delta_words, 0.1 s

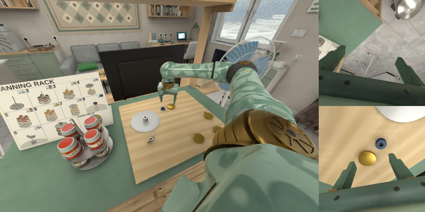R 54 402 550, 4 99 16, -97 0 24, 72. L -459 179 -125, -33 90 27, -62 1 -79, 110. Base. Head -52 39. Camera 488, 0 63 78, 100 0 0

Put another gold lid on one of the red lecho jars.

R right 22 down 12 away 23 tipaway 1 ccw 1 L right 0
